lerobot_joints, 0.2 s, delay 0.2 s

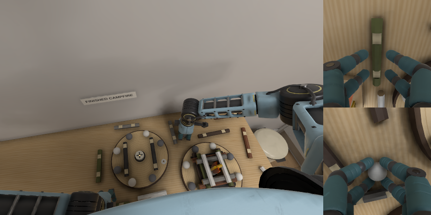R joints 61 44 -104 99 -119 62 82, 390 -177 777, 0 0 -100, -96 28 0, 8, tips 18 -12 131, 19 11 132, -19 14 131, -19 -12 131. L joints 55 56 -127 139 -157 70 101, 151 179 805, 0 0 -100, 100 -4 0, 26, tips 18 21 131, 19 -21 131, -19 -21 131, -19 21 131. Torso joints 776. Base. Camera 122 -13 1463, 54 -11 -84, -19 -98 0
{"right_j1.pos": 61.3, "right_j2.pos": 43.6, "right_j3.pos": -104.0, "right_j4.pos": 99.1, "right_j5.pos": -119.2, "right_j6.pos": 61.7, "right_j7.pos": 82.2, "right_grip.pos": 7, "right_thumb_x.pos": 18.4, "right_thumb_y.pos": -12.3, "right_thumb_z.pos": 131.0, "right_index_x.pos": 18.6, "right_index_y.pos": 11.4, "right_index_z.pos": 131.6, "right_middle_x.pos": -18.6, "right_middle_y.pos": 13.6, "right_middle_z.pos": 130.7, "right_ring_x.pos": -18.6, "right_ring_y.pos": -11.7, "right_ring_z.pos": 131.1, "left_j1.pos": 55.4, "left_j2.pos": 56.4, "left_j3.pos": -127.3, "left_j4.pos": 138.9, "left_j5.pos": -157.0, "left_j6.pos": 70.3, "left_j7.pos": 100.8, "left_grip.pos": 23, "left_thumb_x.pos": 18.2, "left_thumb_y.pos": 20.8, "left_thumb_z.pos": 131.2, "left_index_x.pos": 18.6, "left_index_y.pos": -20.9, "left_index_z.pos": 131.2, "left_middle_x.pos": -18.6, "left_middle_y.pos": -20.5, "left_middle_z.pos": 131.1, "left_ring_x.pos": -18.6, "left_ring_y.pos": 20.9, "left_ring_z.pos": 131.0, "t1.pos": 775.5, "forward.pos": 0.0, "left.pos": 0.0, "turn_left.pos": 0.0}

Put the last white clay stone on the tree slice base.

{"right_j1.pos": 62.4, "right_j2.pos": 44.6, "right_j3.pos": -103.6, "right_j4.pos": 102.1, "right_j5.pos": -118.9, "right_j6.pos": 63.6, "right_j7.pos": 83.1, "right_grip.pos": 0, "right_thumb_x.pos": 18.4, "right_thumb_y.pos": -5.8, "right_thumb_z.pos": 128.7, "right_index_x.pos": 18.6, "right_index_y.pos": -0.1, "right_index_z.pos": 126.6, "right_middle_x.pos": -18.6, "right_middle_y.pos": 4.7, "right_middle_z.pos": 127.4, "right_ring_x.pos": -18.6, "right_ring_y.pos": -1.2, "right_ring_z.pos": 126.8, "left_j1.pos": 55.4, "left_j2.pos": 56.4, "left_j3.pos": -127.3, "left_j4.pos": 138.9, "left_j5.pos": -157.0, "left_j6.pos": 70.3, "left_j7.pos": 100.8, "left_grip.pos": 23, "left_thumb_x.pos": 18.2, "left_thumb_y.pos": 20.6, "left_thumb_z.pos": 131.2, "left_index_x.pos": 18.6, "left_index_y.pos": -21.5, "left_index_z.pos": 130.8, "left_middle_x.pos": -18.6, "left_middle_y.pos": -20.7, "left_middle_z.pos": 130.6, "left_ring_x.pos": -18.6, "left_ring_y.pos": 21.4, "left_ring_z.pos": 131.0, "t1.pos": 775.5, "forward.pos": -0.2, "left.pos": -0.1, "turn_left.pos": 0.0}
